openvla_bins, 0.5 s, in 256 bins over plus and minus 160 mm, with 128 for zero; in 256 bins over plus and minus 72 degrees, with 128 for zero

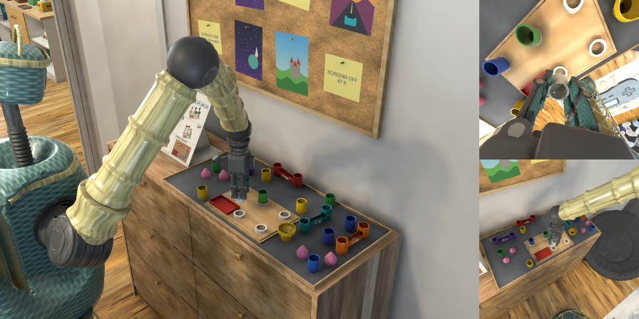R 2 104 1645, 3 87 49, -21 48 -85, 32. Base. Camera 1026, -3 -87 -49

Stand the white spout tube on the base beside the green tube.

127 133 129 128 128 128 1 128 128 128
